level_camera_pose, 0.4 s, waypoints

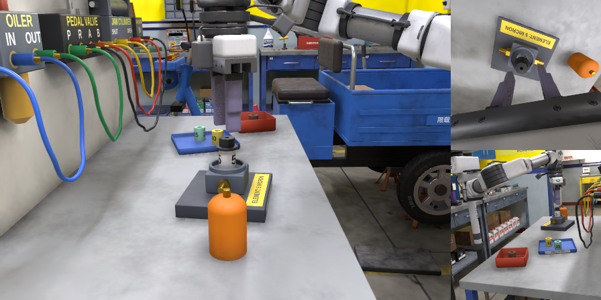R -1 137 595, 0 100 -1, 36 -1 -93, 40. Camera 266, -1 29 96, 100 2 0
R500534399500600499536499407040

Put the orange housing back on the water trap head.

R500531385500600499458499409061
